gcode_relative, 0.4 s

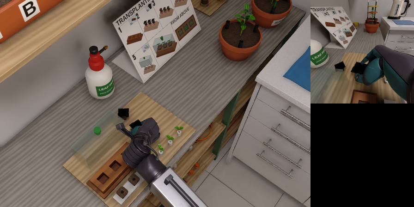R 796 -296 112, 60 -17 -78, -27 -96 0, 16, tips 15 21 122, 15 70 123, 7 33 78, -8 30 71, -17 31 64. Base. Camera 392 208 1240, 30 -46 -84, -83 -55 0

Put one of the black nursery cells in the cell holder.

G91 G1 X-11.4 Y70.0 Z-5.4 A0.2 B-0.2 C7.7 S2.1
M100 (thumb) 0.7 -1.7 0.2
M100 (index) 0.6 1.6 -0.6
M100 (middle) 0.1 0.7 2.3
M100 (ring) 0.3 0.3 1.7
M100 (little) 0.5 0.6 1.2
